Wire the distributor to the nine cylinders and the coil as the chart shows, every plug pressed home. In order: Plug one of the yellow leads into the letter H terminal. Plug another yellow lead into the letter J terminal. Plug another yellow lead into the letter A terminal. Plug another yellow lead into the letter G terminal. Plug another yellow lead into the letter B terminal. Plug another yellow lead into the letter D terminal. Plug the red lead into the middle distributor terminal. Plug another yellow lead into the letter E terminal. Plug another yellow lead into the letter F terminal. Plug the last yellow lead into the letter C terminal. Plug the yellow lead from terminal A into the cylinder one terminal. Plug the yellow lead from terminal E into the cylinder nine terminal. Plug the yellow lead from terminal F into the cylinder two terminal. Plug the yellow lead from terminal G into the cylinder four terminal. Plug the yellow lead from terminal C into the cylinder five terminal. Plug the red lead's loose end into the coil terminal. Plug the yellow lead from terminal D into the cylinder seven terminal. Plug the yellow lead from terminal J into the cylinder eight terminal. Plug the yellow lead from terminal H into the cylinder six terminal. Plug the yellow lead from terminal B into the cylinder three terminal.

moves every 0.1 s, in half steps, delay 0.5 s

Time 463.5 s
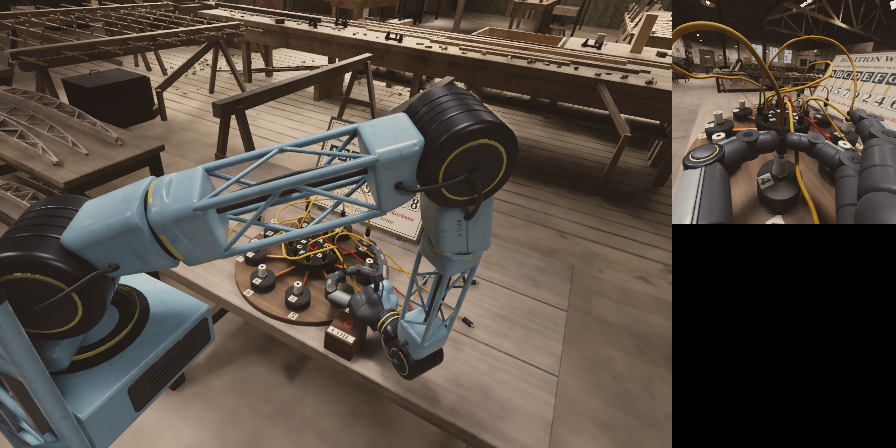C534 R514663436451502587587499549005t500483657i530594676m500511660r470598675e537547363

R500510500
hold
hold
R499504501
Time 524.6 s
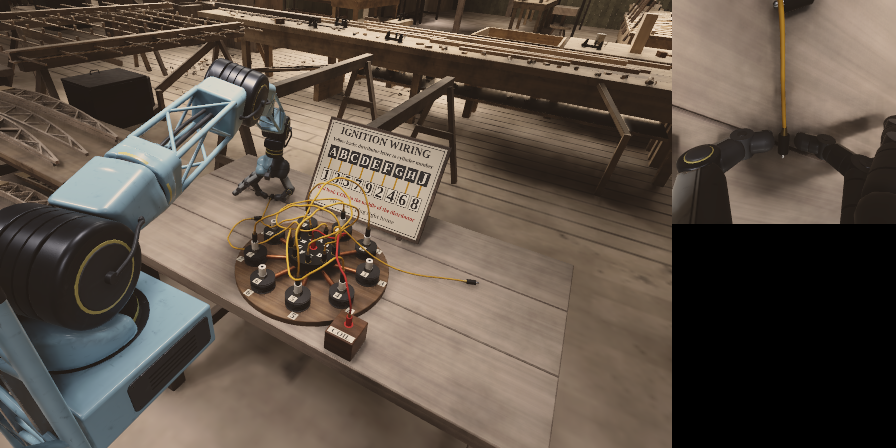C534 R452691564491600498402491516023t500476657i530625657m500522660r470625657e450565465

Rt500503501m500495500
Rt500503501m500495500
Rm500495500
Rt500503501m500495500
Rt500501499i500499501m500495497r500499501
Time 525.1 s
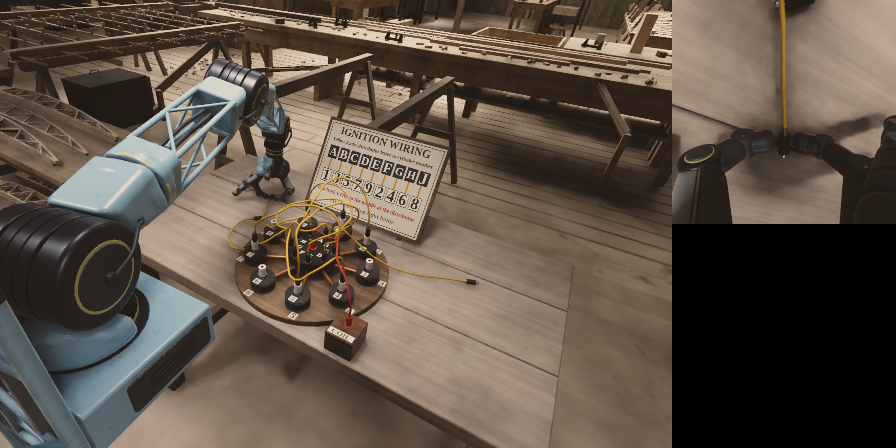C534 R453691564491600499402492516019t500478657i530625657m500520660r470625657e450565465

Rt500507496i500494505m500486491r500495504
Rt500513492i500493506m500477484r500493506
Rt500515491i500493506m500476483r500493506
R497500500t500516491i500492506m500476484r500492506
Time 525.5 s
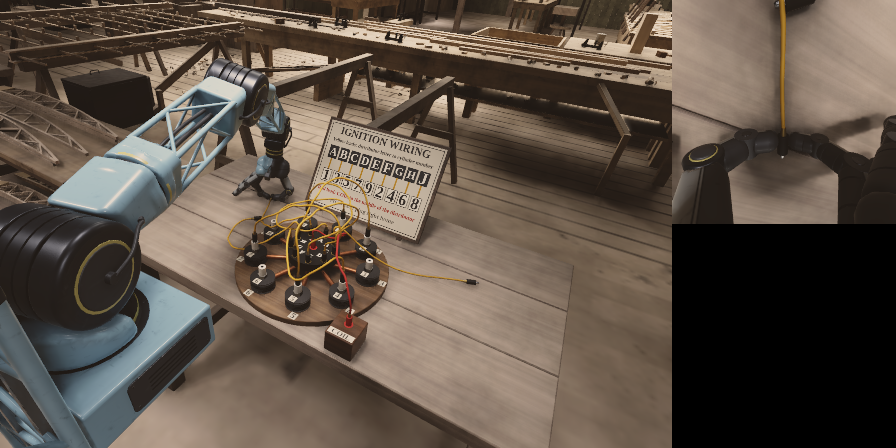C534 R453691564491600499402491516011t500481657i530625657m500515660r470625657e450565465

R499496499i500492506m500476485r500492506
R499492499i500492506r500492506
R501480499i500492505r500492505
R500466497i500492505m500475484r500492505
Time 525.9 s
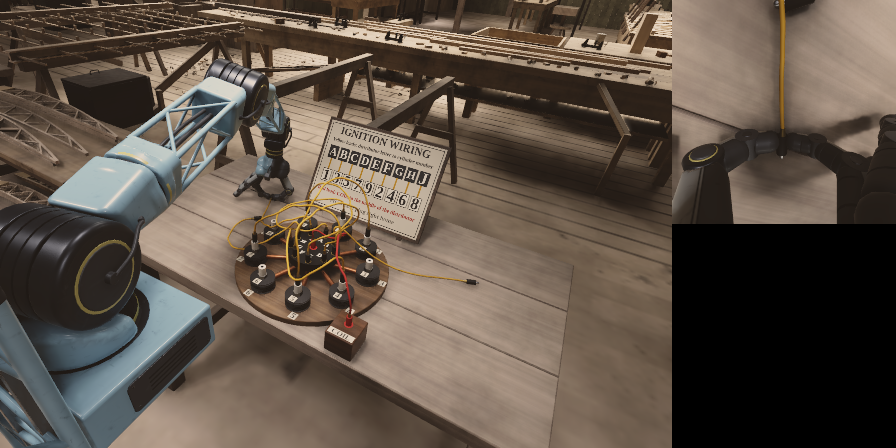C534 R453691564491600499402491516007t500482656i530620661m500512659r470621660e450565465

R500450494500498500500
R500438492499496501500i500494504r500493504
R500428489497488500500
R502426484492478500500
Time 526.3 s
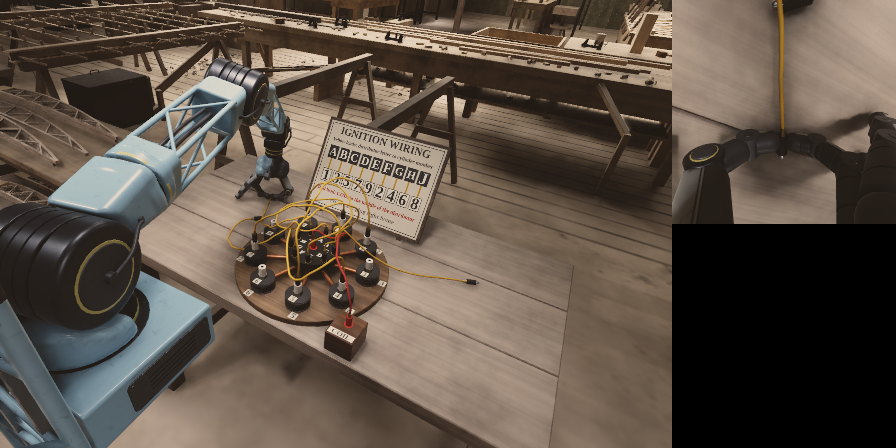C534 R452690564491600498402491516006t500483656i530612667m500512659r470612667e450564465

R502424479487466498500i500500499r500497501
R503426472482454498500
R505426468477448497500i500501499r500498501
R503430466473446492500i500496502r500497501
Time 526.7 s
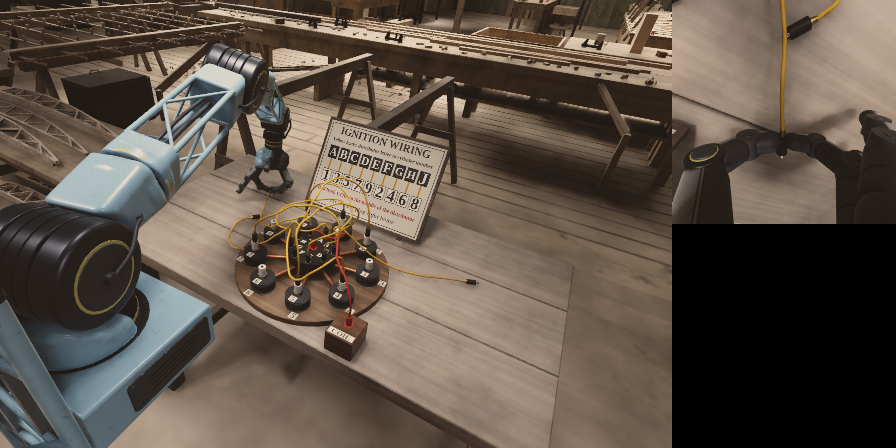C534 R452681563491600499401491514005t500483657i530604672m500512659r470604672e451556463

R503434466470444490500
R501438466469446485500
R502440465469448480500
R501438466469452477500
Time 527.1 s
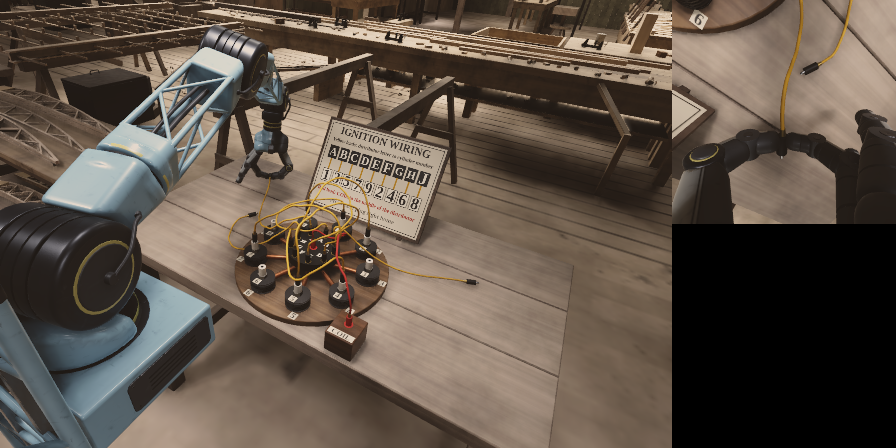C534 R453665558493599489401492491005t500483657i530601674m500512659r470598675e450548461

R502438465468458473500i500498500r500499500
R503436463469464468500
R504436460469472466500
R504438458470482463500
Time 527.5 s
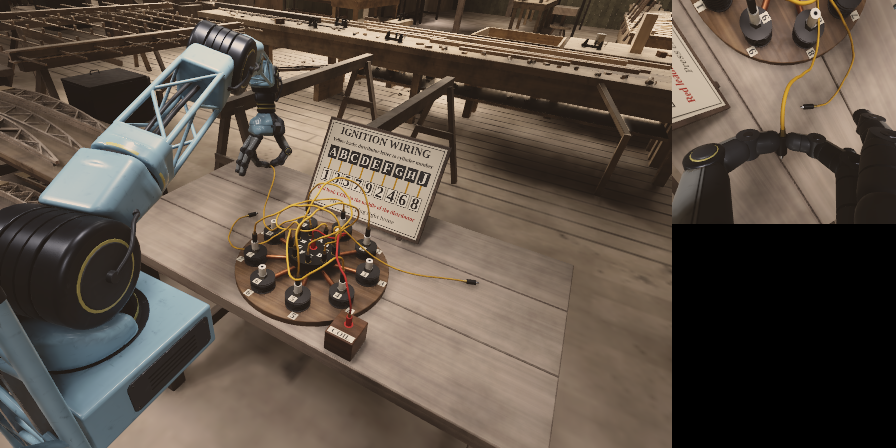C534 R454652552505596472410492458005t500483657i530598675m500511659r470596676e444547462

R507446452470492463500
R509450446470496463500
R512454438470498460500
R513458432470500460500
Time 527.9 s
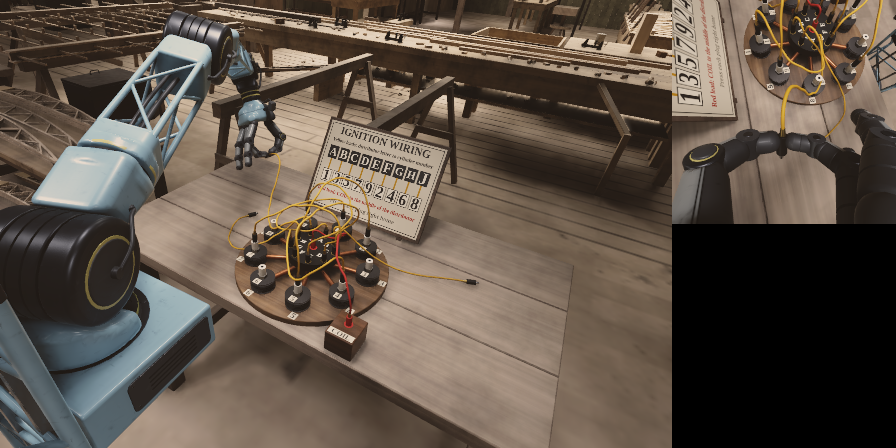C534 R455637543535584458429494429005t500483657i530595676m500511659r470594676e432542462

R513466432471500461500e453492495
R514476434472500463500e438498496
R510496438474500467500e424514499
R504522443475500468500e418536504
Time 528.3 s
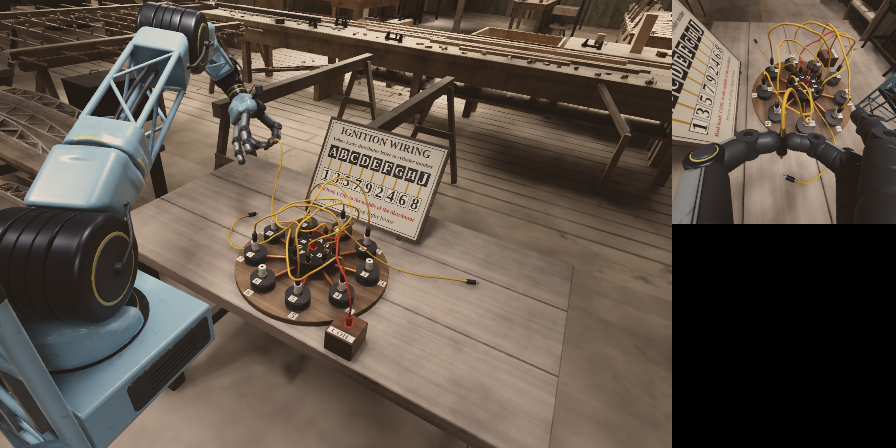C534 R457625535556565448435496424005t500483657i530595676m500511659r470594676e422539462

R504552446478500471500e425558511
R504578449481500474500e429580516
R502594453486500480500e447586517
R501596463490500487500e474578517
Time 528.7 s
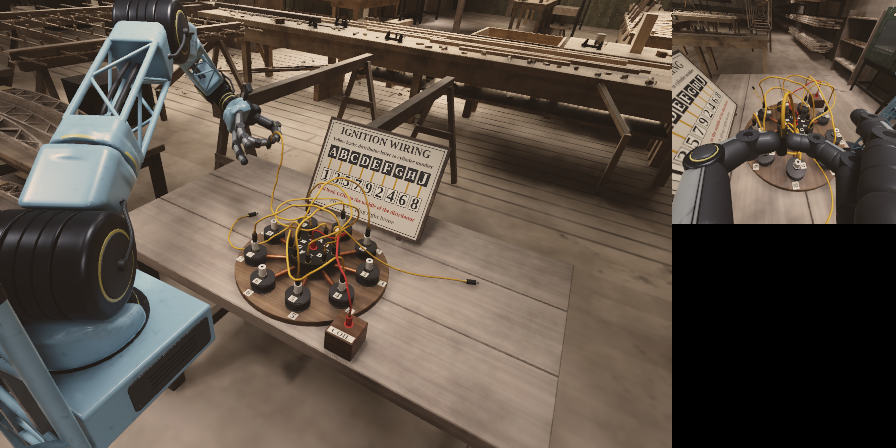C534 R460616518571533438435498424005t500483657i530595676m500511659r470594676e412536460

R502592473e493568515
R503586480499500499500
R503578486
R503568489
